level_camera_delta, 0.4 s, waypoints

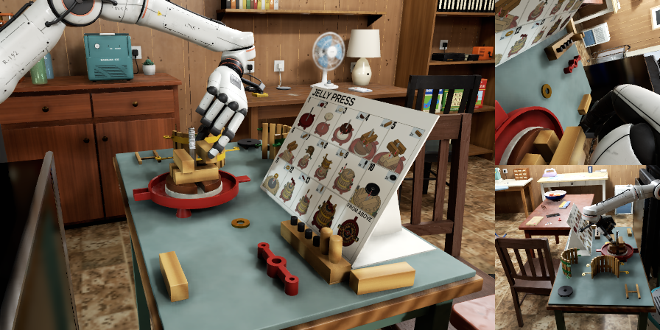R -99 262 960, -54 81 -22, 37 0 -93, 67, tips 21 7 177, 22 126 178, 9 64 89, -15 60 80, -31 59 72. Base. Camera 414, 0 31 95, 100 0 0

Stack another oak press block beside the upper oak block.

R498503500501500501485t500515500i501485500m500500500r500500500l501499500 B500500500
